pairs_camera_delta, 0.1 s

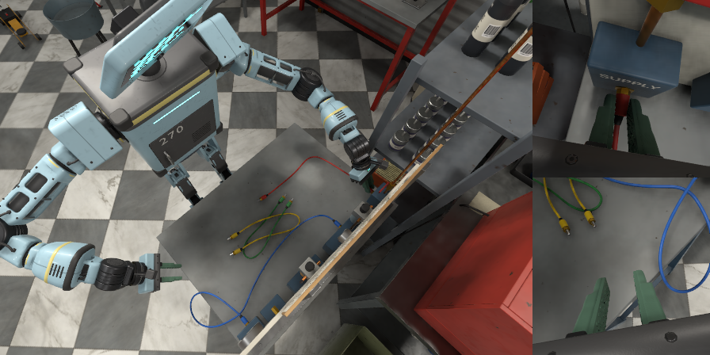R -298 318 936, 67 22 71, 16 89 -43, 29. L 411 41 1111, 42 72 55, -72 64 -28, 15. Base. Camera 1096, -3 -44 -90

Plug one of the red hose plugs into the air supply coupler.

R: position x=+1 y=+1 z=+0 rotation rx=+0.1 ry=-0.1 rz=+0.0 | L: position x=+7 y=+6 z=-4 rotation rx=-1.2 ry=+1.0 rz=-0.6 grip=-14 | base forward=+0 left=+0 turn_left=+0.0
